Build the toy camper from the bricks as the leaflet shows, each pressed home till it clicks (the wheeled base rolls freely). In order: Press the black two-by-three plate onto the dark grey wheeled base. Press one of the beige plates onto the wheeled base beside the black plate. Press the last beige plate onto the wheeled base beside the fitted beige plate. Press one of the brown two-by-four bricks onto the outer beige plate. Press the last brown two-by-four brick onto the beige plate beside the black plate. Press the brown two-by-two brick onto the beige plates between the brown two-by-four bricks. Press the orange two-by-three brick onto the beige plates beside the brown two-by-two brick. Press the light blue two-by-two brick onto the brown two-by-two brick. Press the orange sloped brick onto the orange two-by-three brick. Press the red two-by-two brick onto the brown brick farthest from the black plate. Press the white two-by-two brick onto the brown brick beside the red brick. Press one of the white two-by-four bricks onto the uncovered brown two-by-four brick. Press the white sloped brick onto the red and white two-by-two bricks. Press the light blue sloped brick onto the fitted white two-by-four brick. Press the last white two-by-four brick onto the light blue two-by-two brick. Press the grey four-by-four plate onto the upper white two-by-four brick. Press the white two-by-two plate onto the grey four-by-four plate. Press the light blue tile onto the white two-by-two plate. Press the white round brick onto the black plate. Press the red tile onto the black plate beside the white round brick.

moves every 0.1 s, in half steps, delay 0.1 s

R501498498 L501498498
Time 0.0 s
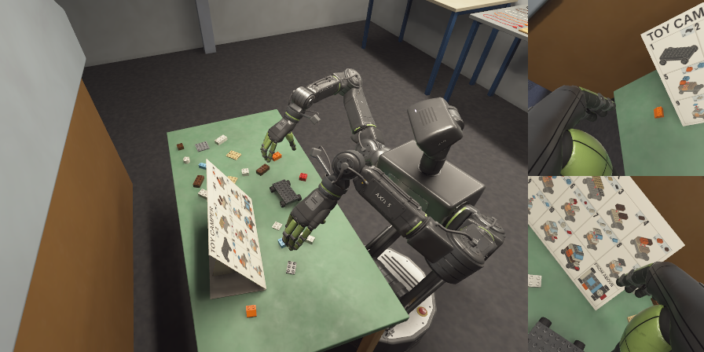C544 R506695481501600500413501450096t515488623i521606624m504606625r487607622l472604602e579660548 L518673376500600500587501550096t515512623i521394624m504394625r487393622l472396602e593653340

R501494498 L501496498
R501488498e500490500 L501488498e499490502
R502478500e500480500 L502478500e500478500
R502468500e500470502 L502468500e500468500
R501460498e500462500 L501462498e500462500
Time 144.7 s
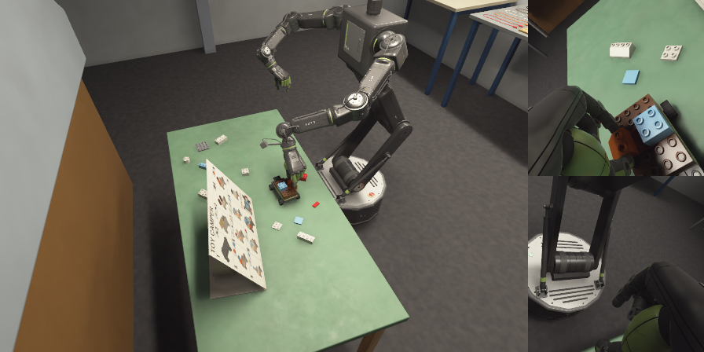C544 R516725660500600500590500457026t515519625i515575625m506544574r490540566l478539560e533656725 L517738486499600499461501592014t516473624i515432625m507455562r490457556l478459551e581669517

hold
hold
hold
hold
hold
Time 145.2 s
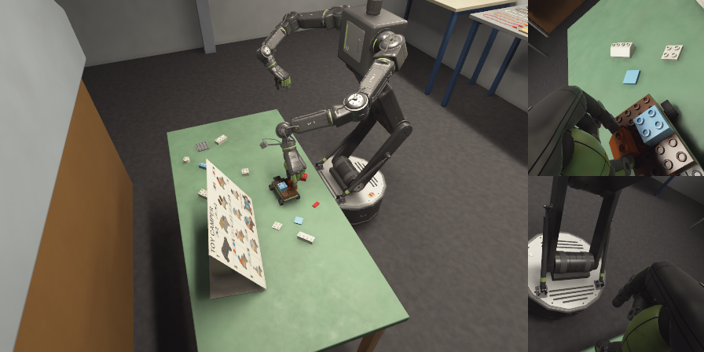C544 R516725660500600500590500457026t515519625i515575625m506544574r490540566l478539560e533656725 L517738486500600499461501592014t516473624i516432625m507455562r490457556l478459551e582669516

L502500501t501482495i502517495
Lt500494499i500506499
L502498500t500501500i500499500
L504494499t500503500i500497500
L507474502500504500500t501504500i501495500
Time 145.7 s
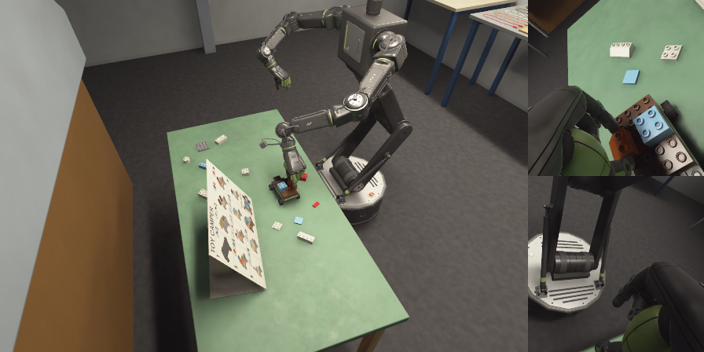C544 R516725660500600500590500457026t515519625i515575625m506544574r490540566l478539560e533656725 L517738487500600499461501592018t516475624i515430625m507455562r490457556l478459551e582669516

L511456510500510500500t500507500i500493500m500501505r500502503l500500503
L524466529500528500500i500496500m500502507r500503504l500501503
L539488552500548500500m499501508r500502506l501502506
L553504567502564500500m499500506e579490454
L557512573502570500500m500500504l500500503e576484459
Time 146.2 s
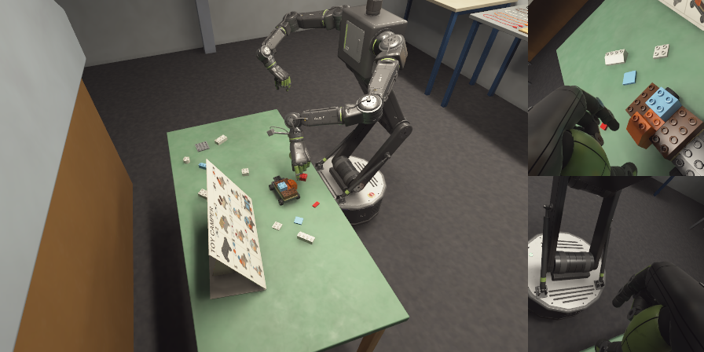C544 R516725660500600500590500457026t515519625i515575625m506544574r490540566l478539560e533656725 L525733497499600499494501600027t515482624i515424625m506457571r490460562l479461557e597666506

L552522570502564500500r500500502l500500502
L543530559502554500500m500500501r500500502l500500502
L527536537502534500500m500500501r500500502
L512540516502514500500r500500502
L503528505
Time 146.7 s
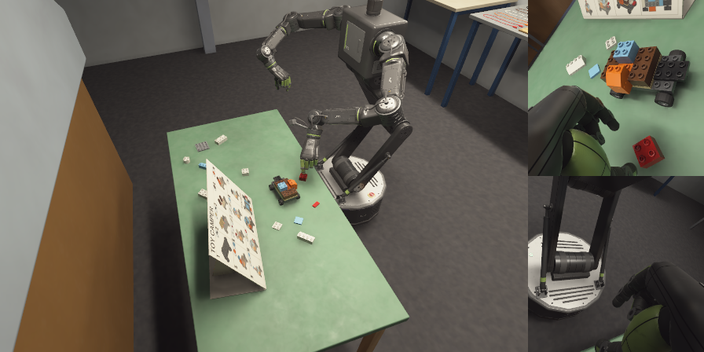C544 R516725660500600500590500457026t515519625i515575625m506544574r490540566l478539560e533656725 L534742509500600500535500594027t515482624i515424625m506457574r490460566l478461559e608666502

hold
L502498500500500500500
hold
L502500500
L492516502
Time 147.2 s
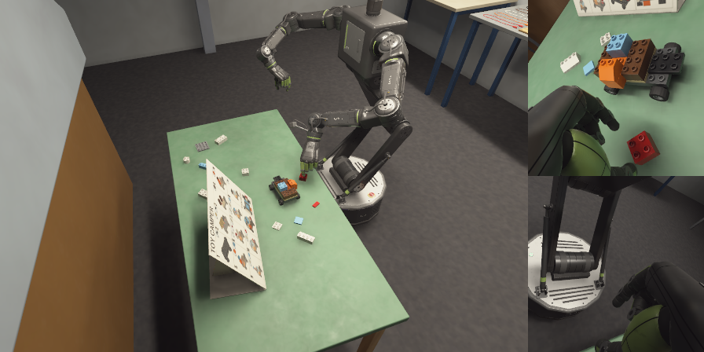C544 R516725660500600500590500457026t515519625i515575625m506544574r490540566l478539560e533656725 L534743509500600500535500594027t515482624i515424625m506457574r490460566l479461559e608667502

L485534506
L485540506
L495536503
L500522502
hold
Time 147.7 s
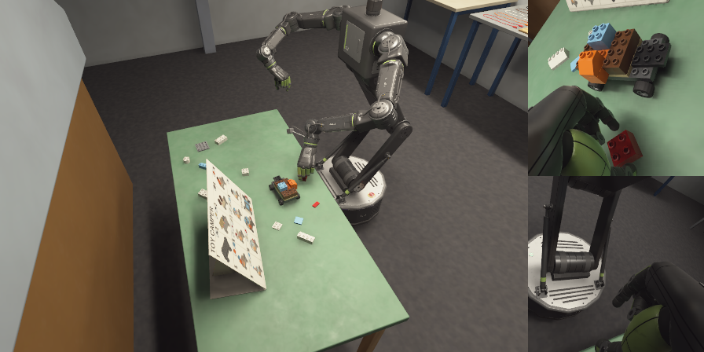C544 R516725660500600500590500457026t515519625i515575625m506544574r490540566l478539560e533656725 L531752510500600500535500594027t515482624i515424625m506457574r490460566l479461559e604672505

L502498500
hold
Lt500496500i500504500
hold
Lt500496500
Lt500496500i500503500
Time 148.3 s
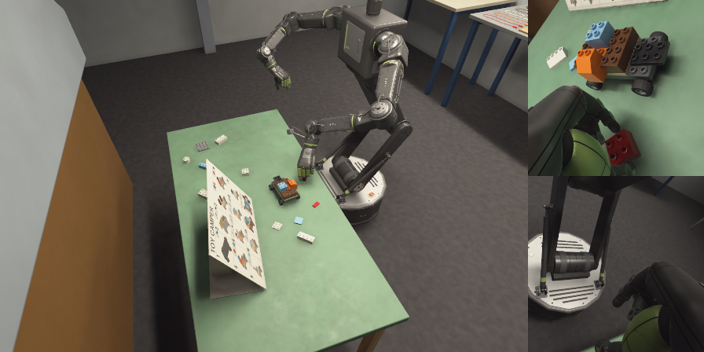C544 R516725660500600500590500457026t515519625i515575625m506544574r490540566l478539560e533656725 L531752510500600500535500594019t516477624i515429625m506457574r490460566l479461559e604672505

hold
Lt500497500i500503500
Lt499497500i499503500
Lt499496500
Li500503500
Lt501488497i502512497m500500498r500500498l500500498
Lt503479493i504521493m500500497r500500497
Lt503477492i504524492m500500497r500500497l501500497
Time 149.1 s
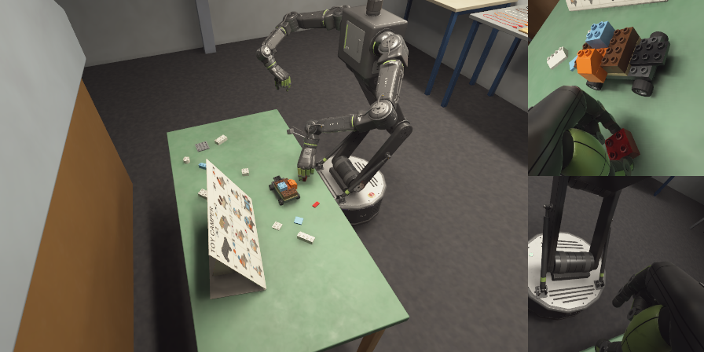C544 R516725660500600500590500457026t515519625i515575625m506544574r490540566l478539560e533656725 L531752510500600500535500594014t515473624i515432625m506457573r490460565l478461558e604672505

L502496501t502476492i503524492m500500497r500500497
L501474504500502500500m500500497r500500497l501499498
L498450509500506500500t502476492m500500497r500500497l501499498e503474489
L492432533500524500500m500500497r500500497l500500498e503464485
L484422560500546500500m500500497l500500498
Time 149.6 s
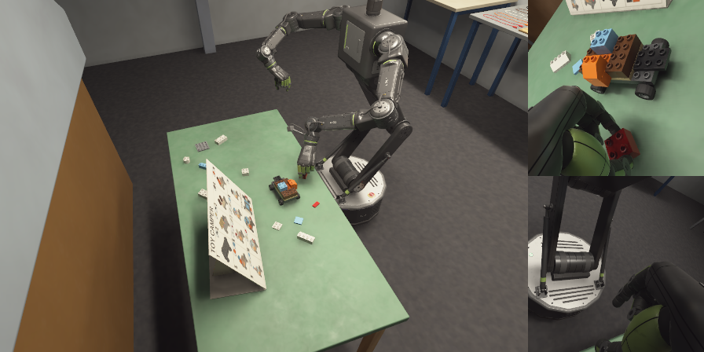C544 R516725660500600500590500457026t515519625i515575625m506544574r490540566l478539560e533656725 L530743513500600500542500591013t515473624i515432625m507457567r490460560l479460554e605667503

L479422575500556500500m500500497r500499497l500500498
L480426577500558500500
L483440564502548500500m500499498l500499498
L488458544502534500500
L494478524500518500500r499499499
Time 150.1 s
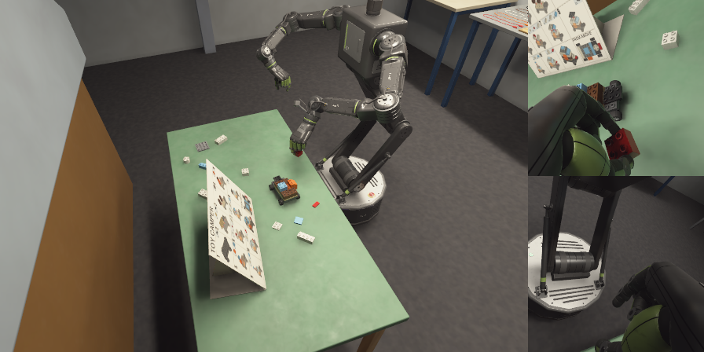C544 R516725660500600500590500457026t515519625i515575625m506544574r490540566l478539560e533656725 L525727530500600500576500565014t515473624i515432625m507456564r491459557l479459552e605661501

L500492508500506500500
hold
Lm500499499r500498499l500499500
L502498500
hold
hold
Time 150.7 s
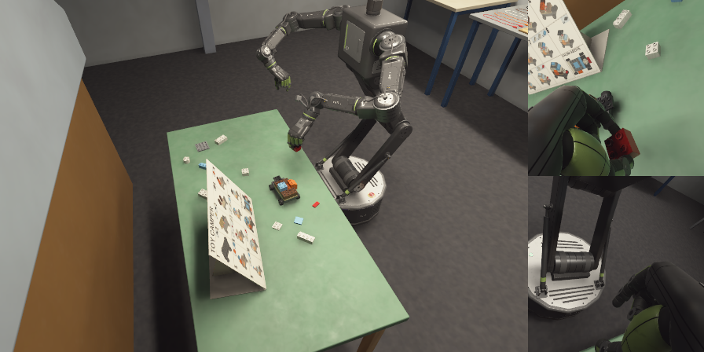C544 R516725660500600500590500457026t515519625i515575625m506544574r490540566l478539560e533656725 L525725532500600500580500560014t515473624i515432625m507455562r490457556l478458551e605661501

hold
L501500498
hold
L502498500
hold
B502501500
B509506500
B518514500
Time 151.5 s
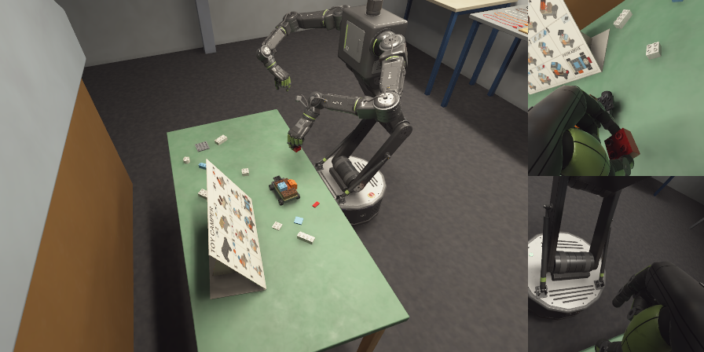C544 R516725660500600500590500457026t515519625i515575625m506544574r490540566l478539560e532656724 L524725531500600499580500560014t515473624i515432625m507455562r490457556l478458551e604661500

B528522500
B537528500
B544533500
B548536500
B550538500
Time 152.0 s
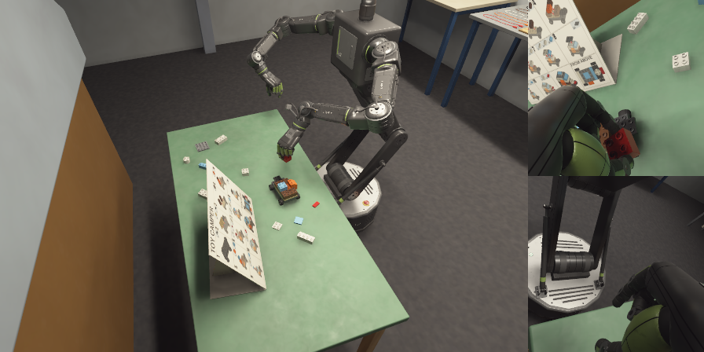C544 R498725635500600500590500457026t515519625i515575625m506544574r490540566l478539560e517656703 L506726506500600500580500561014t515473624i515432625m507455562r490457556l478458551e589661479

B551538500
B549536500
B544533500
L503496503 B538528500
B530522500
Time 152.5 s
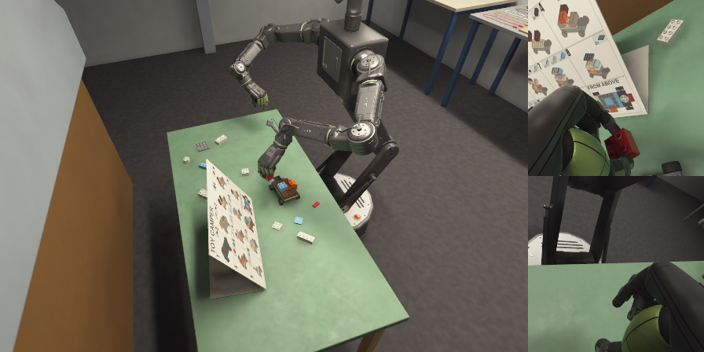C544 R480725610500600500590500457026t515519625i515575625m506544574r490540566l478539560e499656678 L488726481500600500580500560014t515473624i515432625m507455562r490457556l478458551e570661453

B520516500
B510508500
hold
hold
hold
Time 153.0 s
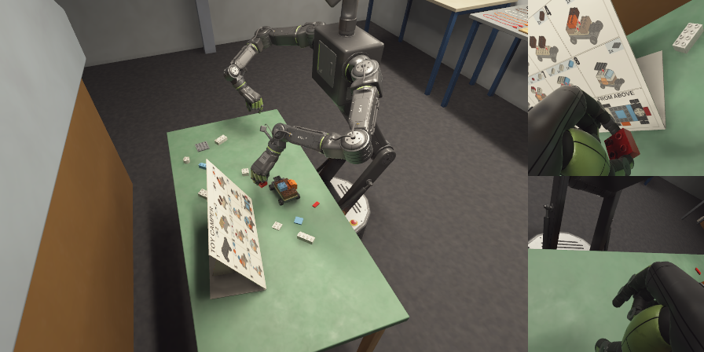C544 R478725607500600500590500457026t515519625i515575625m506544574r490540566l478539560e495656673 L486725478500600500580500560014t515473624i515432625m507455562r490457556l478458551e566660447

hold
hold
hold
hold
hold
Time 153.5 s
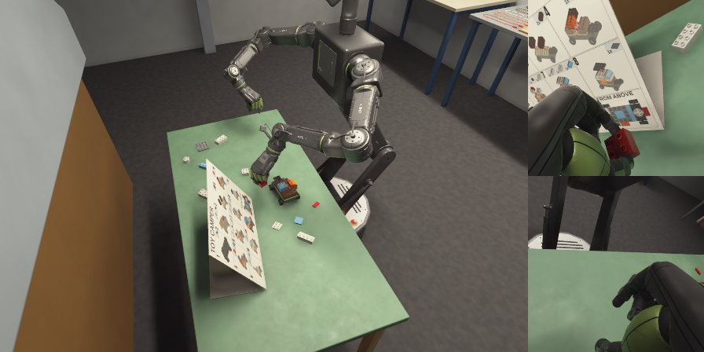C544 R477725607500600500590500457026t515519625i515575625m506544574r490540566l478539560e494656672 L485726478500600500580500560014t515473624i515432625m507455562r490457556l478458551e566661448

hold
L506498501
L524500496500506500500
L549500490500514500500
L577502485500520500500
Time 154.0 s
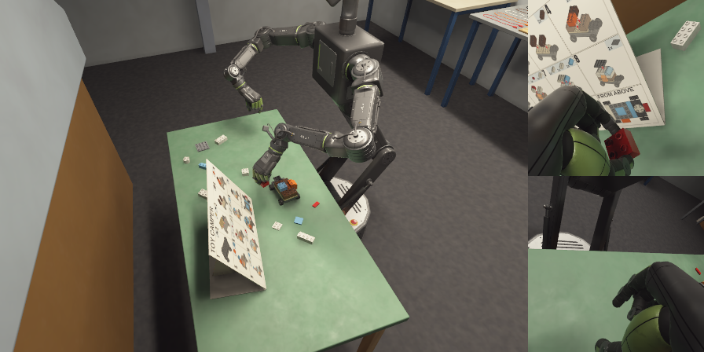C544 R477725607500600500590500457026t515519625i515575625m506544574r490540566l478539560e494656672 L491726477500600499583500556014t515473624i515432625m507455562r490457556l478458551e572659446

L592504482502524501500
L590510482502524501500
L577516485500520500500
L548528493500512500500
L518532498
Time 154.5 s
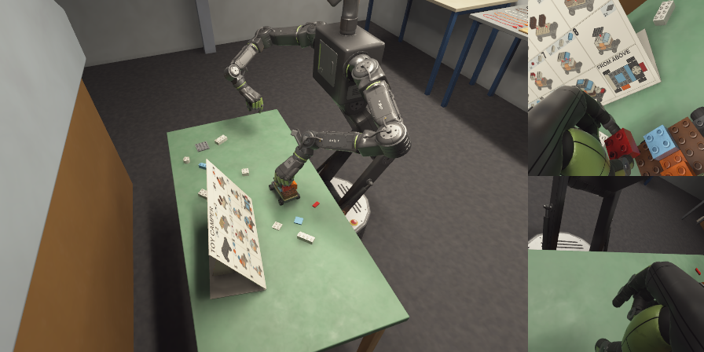C544 R478725607500600500590500457026t515519625i515575625m506544574r490540566l478539560e494656672 L511730473500600500592500540014t515473624i515432625m507455562r490457556l478458551e593653443

L504520499
L502506501
L502498501
hold
L500500502
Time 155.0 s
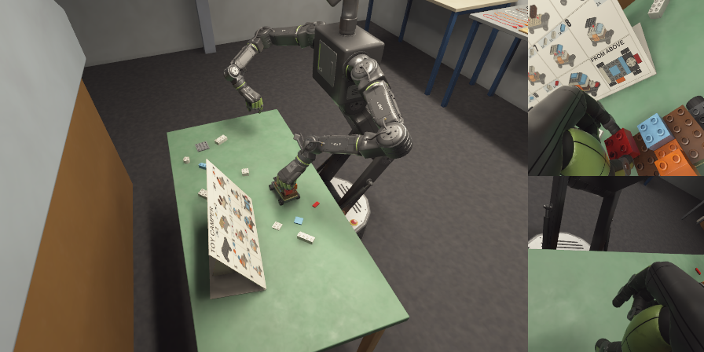C544 R477725607500600500590500457026t515519625i515575625m506544574r490540566l478539560e494656672 L511733473500600500592500540014t515473624i515432625m507455562r490457556l478458551e593654443

L496510509500502500500
L493518514498504500500
L495516514
L499510506
L501504504
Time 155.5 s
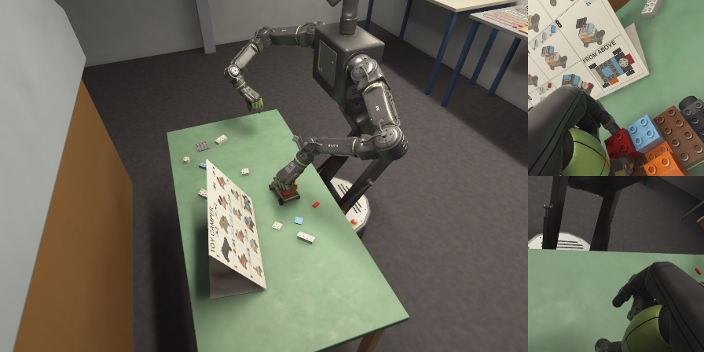C544 R477725607500600500590500457026t515519625i515575625m506544574r490540566l478539560e494656672 L510737475500600499592501539014t515473624i515432625m507455562r490457556l478458551e590656443

L502502501
hold
L502500500
hold
hold
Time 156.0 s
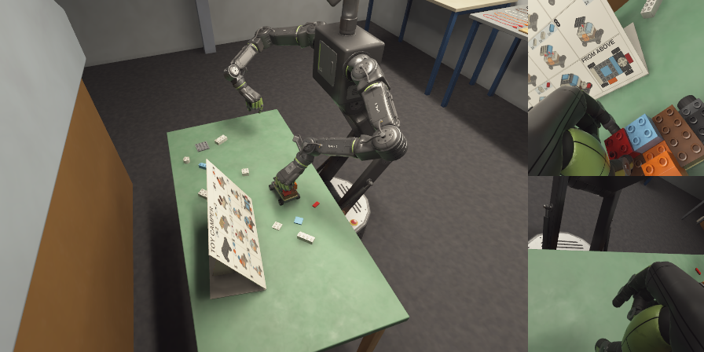C544 R477725607500600500590500457026t515519625i515575625m506544574r490540566l478539560e494656672 L510737475499600499592501539014t515473624i515432625m507455562r490457556l478458551e590657443

L500496500502500500500
L500492500
hold
Lt501476492i504524492
hold
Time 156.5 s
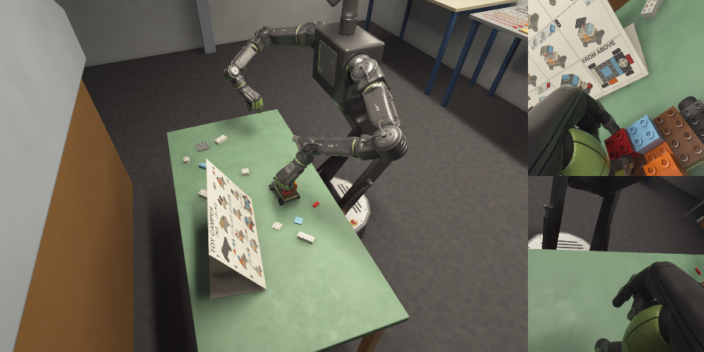C544 R477725607500600500590500457026t515519625i515575625m506544574r490540566l478539560e494656672 L510736475500600500592500539014t515473624i515432625m507455562r490457556l478458551e590656443

L502500500
L500504500
L500504502
hold
L502500501
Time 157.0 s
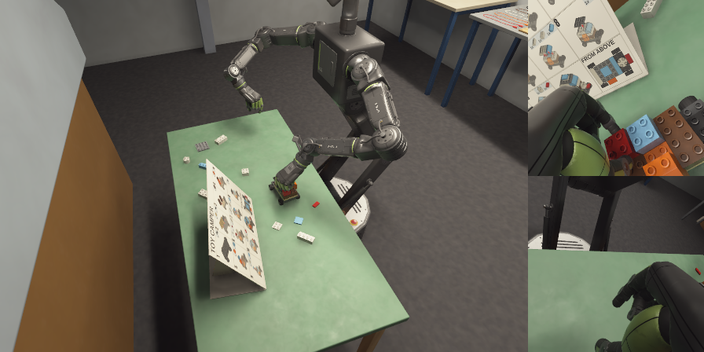C544 R477725607500600500590500457026t515519625i515575625m506544574r490540566l478539560e494656672 L510737475500600500592500539014t514473624i515432625m507455562r490457556l478458551e590657443

hold
hold
hold
L502496500
L502492501500500502500
L500492502500498502500
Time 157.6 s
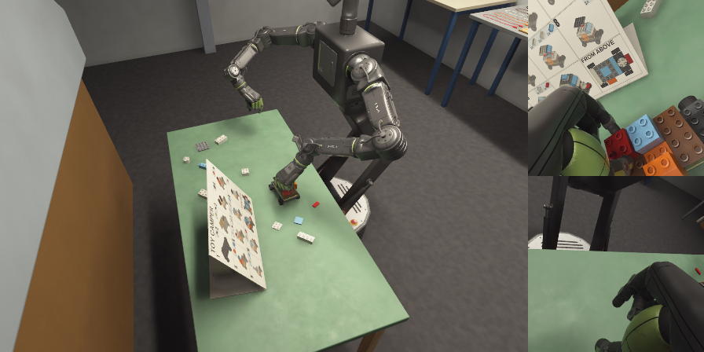C544 R477725607500600500590500457026t515519625i515575625m506544574r490540566l478539560e494656672 L510736475499600500592501539014t514473624i515432625m507455562r490457556l478458551e590656443

L502496501500496500500
L500500502
hold
L500502502
L502504501
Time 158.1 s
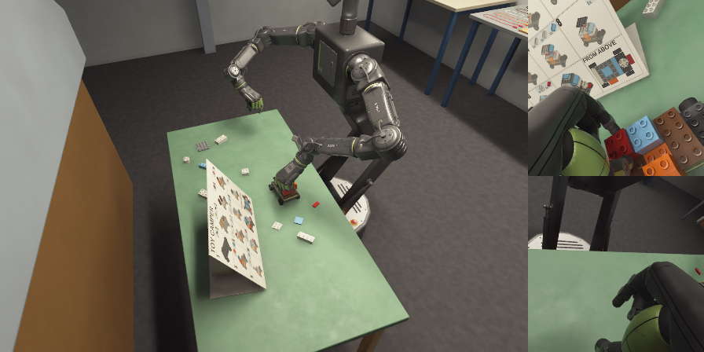C544 R477725607500600500590500457026t515519625i515575625m506544574r490540566l478539560e494656672 L510737475499600500592500540014t514473624i515432625m507455562r490457556l478458551e590657443

hold
hold
L502510500
L502520500500500502500e492502500
L504524499502500501500
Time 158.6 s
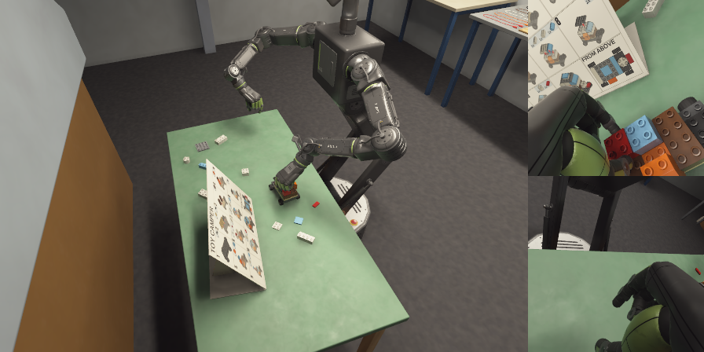C544 R478725607500600500590500457026t515519625i515575625m506544574r490540566l478539560e494656672 L510738476498600500592501540014t514473624i515433625m507455562r490457556l478458551e589657443

L504526499
L505526497
L505522497
L505512497
L505502497
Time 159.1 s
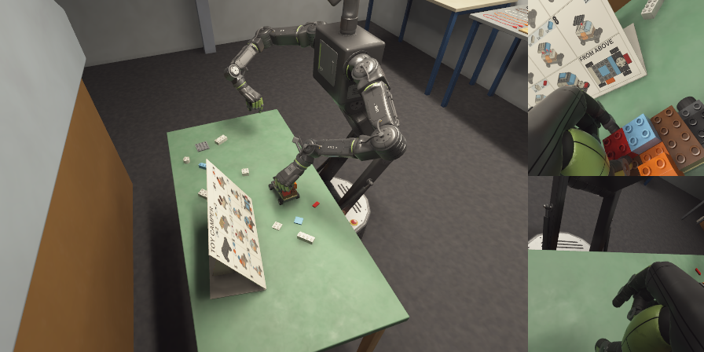C544 R478725607500600500590500457026t515519625i515575625m506544574r490540566l478539560e494656672 L509739476498600501592501540014t514473624i515433625m507455562r490457556l478458551e589657443

L505500497
hold
hold
hold
L502500501t502481495i503518495
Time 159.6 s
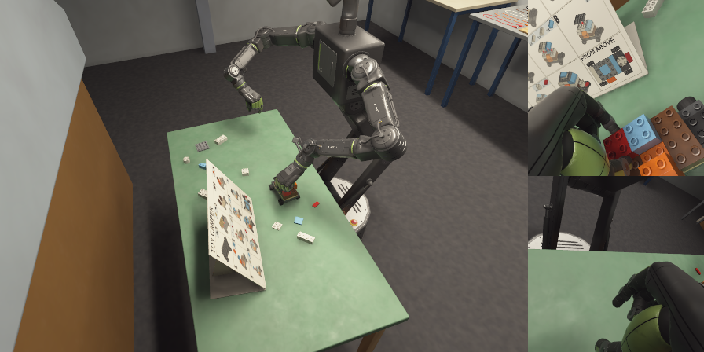C544 R477725607500600500590500457026t515519625i515575625m506544574r490540566l478539560e494656672 L510738475498600501592501540014t514473624i515433625m507455562r490457556l478458551e589657443

Lt501494499i501506499
Lt500501500i500499500
L502494501t500503500i500497500
L500474502t500505500i500496500
L495452505t500508500i500494500m500501505r500502504l501502503
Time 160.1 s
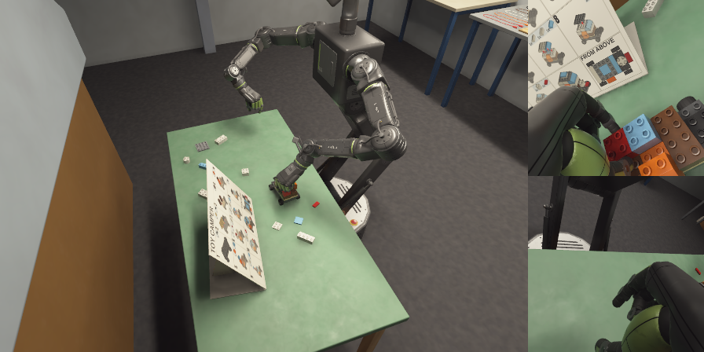C544 R477725607500600500590500457026t515519625i515575625m506544574r490540566l478539560e494656672 L510736476499600502592501540020t514476624i515429625m507455562r490457556l478458551e590656443

L482448521498504500500t500506500i500496500m500502507l500501503
L464460538500508500500m500502507r500502506l500501504
L441488555500512498500t501500500m500500506l500501502
L426514569500516498500m500500504r500500504l500500502
L420528577500518500500m500500503r500500502l500500502e397544531
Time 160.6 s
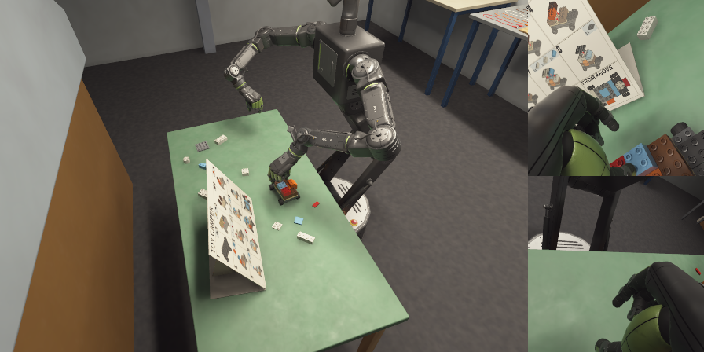C544 R478725607500600500590500457026t515519625i515575625m506544574r490540566l478539560e494656672 L500730485499600501594500534026t515482624i515425625m507457572r490459562l478460555e577660445

L420528579498516500500r500500502e400540537
L422528579498516500500r500500502l500500502e404538546
L422528579500518500500e410536553
L421528575500518502500l501500501e417530555
L427526571500516502500e424524558
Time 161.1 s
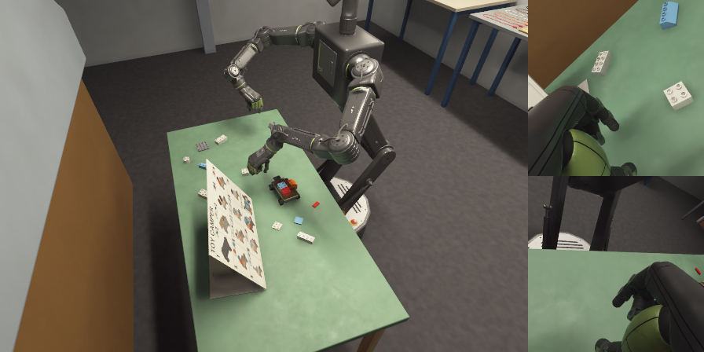C544 R477725607500600500590500457026t515519625i515575625m506544574r490540566l478539560e494656672 L475739508500600501599500516026t515481624i515425625m507457574r490459566l478460558e551670458

L443520555498512500500l501501501
L462514538498508500500r500501500
L482506519500504502500
hold
hold
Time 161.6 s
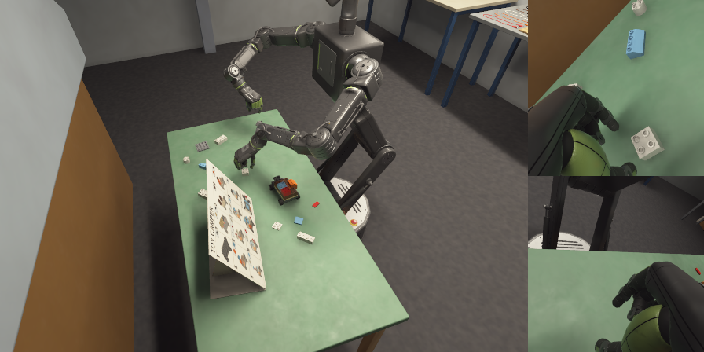C544 R477725607500600500590500457026t515519625i515575625m506544574r490540566l478539560e494656672 L465743517500600500600500509026t515481624i515425625m507457574r490460566l479461559e542673466

hold
hold
hold
L499518506
L499538513500498500500
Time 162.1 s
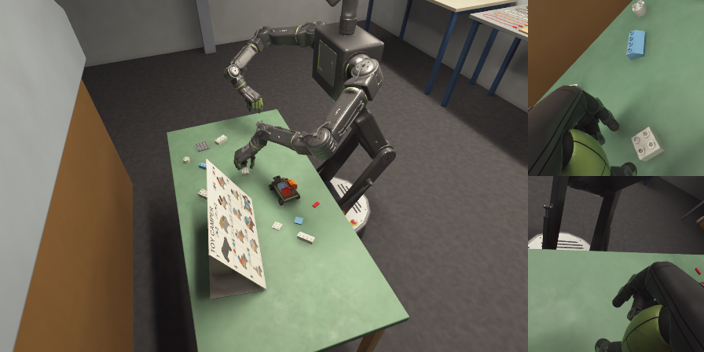C544 R477725607500600500590500457026t515519625i515575625m506544574r490540566l478539560e494656672 L465746518500600500600500510026t515481624i515425625m507457574r490460566l479461559e542674467

L499542513
L499534506
L502518501
hold
L502498500
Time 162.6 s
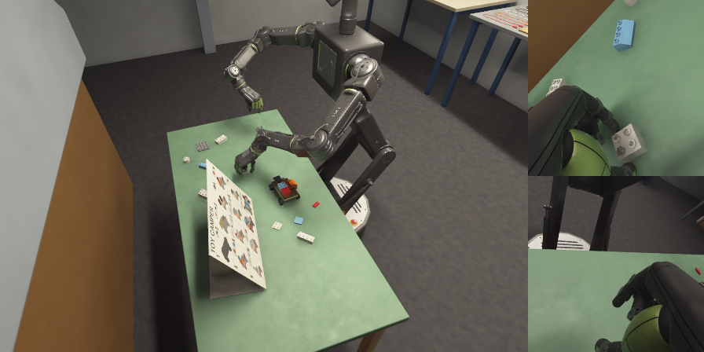C544 R477725607500600500590500457026t515519625i515575625m506544574r490540566l478539560e494656672 L465752520500600500599500510026t515481624i515425625m507457574r490460566l479461559e541678470

hold
L502498500t500496500i500504500
hold
Lt500496500i500504500
Lt500496500i500504500
Li500504500
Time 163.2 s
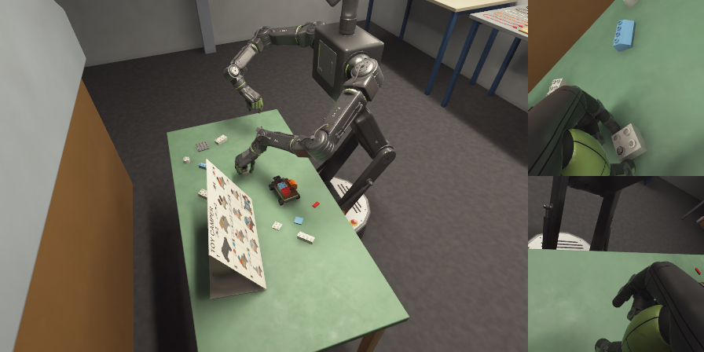C544 R477725607500600500590500457026t515519625i515575625m506544574r490540566l478539560e494656672 L465752520500600500599500510018t515476624i515430625m507457574r490460566l479461559e541678470

Lt500497500i500504500
Lt500499500i500499500
Lt500492498i501508498m500500499
Lt501482495i502517495m500500497r500500497l500500497
Lt502476492i504524492
L502494500m500500497r500500497
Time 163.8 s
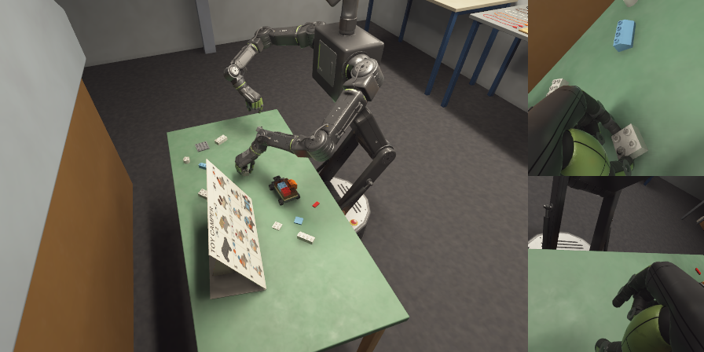C544 R477725607500600500590500457026t515519625i515575625m506544574r490540566l478539560e494656672 L465752520500600500599500510014t515473624i515432625m507457572r490460564l479461558e541678470

L503470497500502500500t502477493i504524492m500500497r500500497l501499498
L508444492500506500500m500500497l501499498e502466475
L531434476500518500500m500500497r500500497l501499498e523452451
L554436458500534500500m500500497r500500497l500500498e549440430
L576446438502550500500e573432420
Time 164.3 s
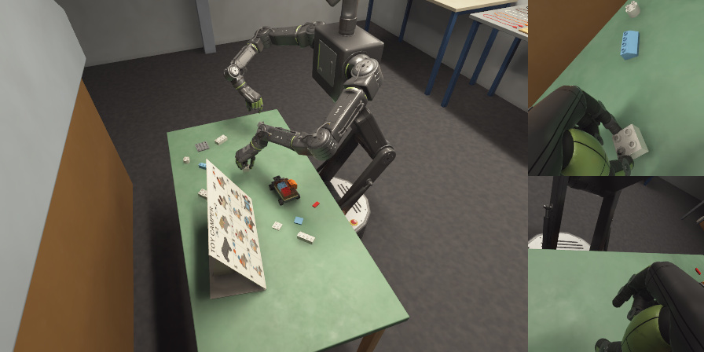C544 R477725607500600500590500457026t515519625i515575625m506544574r490540566l478539560e494656672 L471739515500600499600500496014t515473624i516433625m507457567r490460559l479459554e547669460

L590458429502558500500t503476492m500500497r500499498l500500498e590426422
L586468432502556500500e588428437
L576472440502552500500e570426456
L569474444502548500500i503523492m500499499r499499499l500499499e558430469
L563476447500542500500
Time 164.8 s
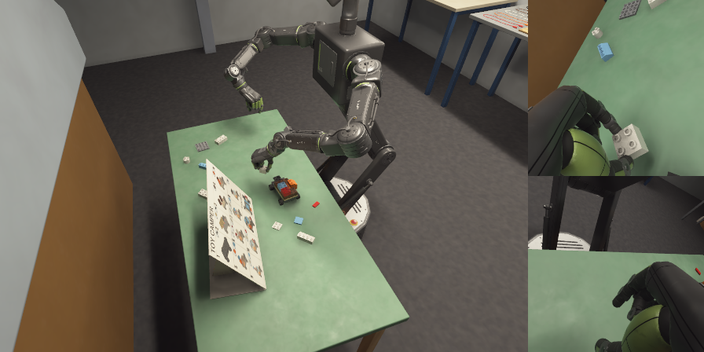C544 R478725607500600500590500457026t515519625i515575625m506544574r490540566l478539560e494656672 L490731499500600500588500452014t515473624i516433625m507457564r490459557l479459552e568649445

L560478450500540500500
L562478452500540498500m500499499r500498499
L569474446501546498500e574500490
L576472440502552500500e577508496
L571486446502548500500e557504498
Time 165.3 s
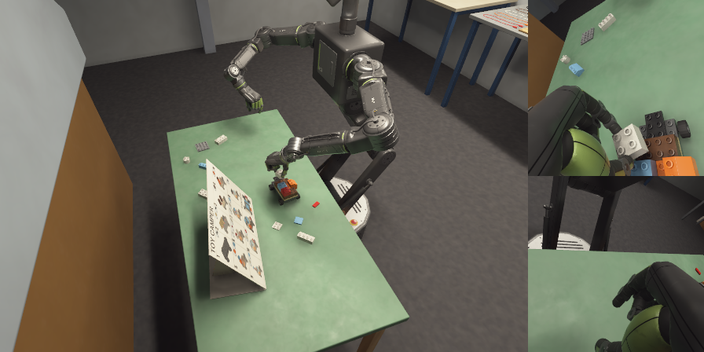C544 R478725607500600500590500457026t515519625i515575625m506544574r490540566l478539560e494657672 L510724483500600500558500419014t515473624i516433625m507455562r490457556l478458551e588646442

L557506453502538500500e531500501
L536528471500526500500t504477492e506506501
L518540487500512498500
L507532496500504498500
L504514499
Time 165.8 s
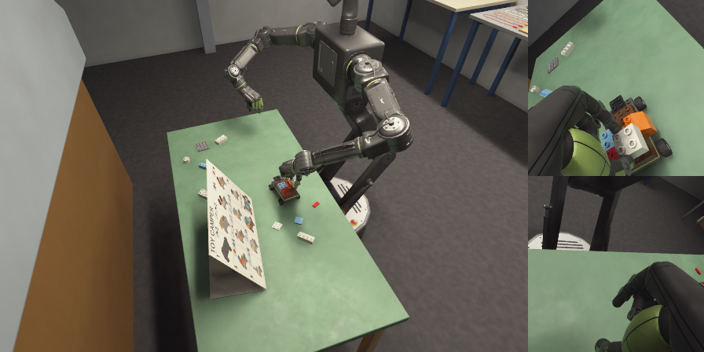C544 R477725607500600500590500457026t515519625i515575625m506544574r490540566l478539560e494656672 L519730476500600500540500409014t516473624i516433625m507455562r490457556l478458551e590647442

hold
hold
L491516504
L483534506
L485528506
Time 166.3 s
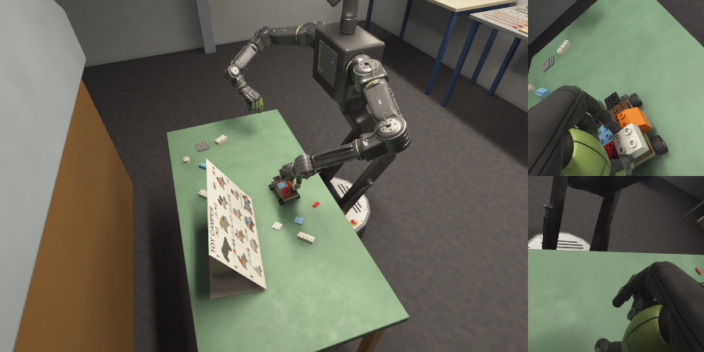C544 R478725607500600500590500457026t515519625i515575625m506544574r490540566l478539560e494656672 L517735477500600500540500408014t517473624i516433625m507455562r490457556l478458551e587649442

L493512504
L499502502
L502502501
hold
hold
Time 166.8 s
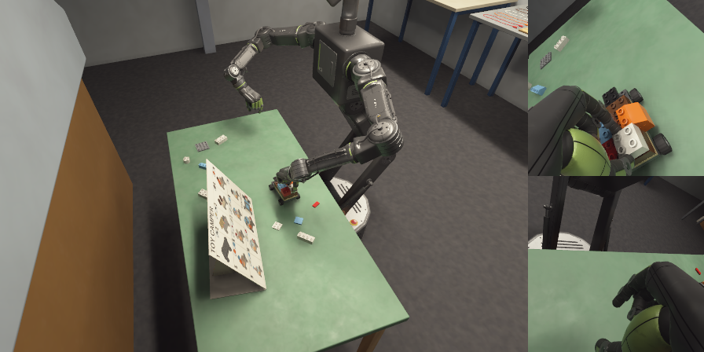C544 R478725607500600500590500457026t515519625i515575625m506544574r490540566l478539560e494656672 L516737477500600500540500409014t517473624i516433625m507455562r490457556l478458551e585650442

hold
L502510501499500502500
L504520501497500505500
L506524501497500505500
L506526501497500505500
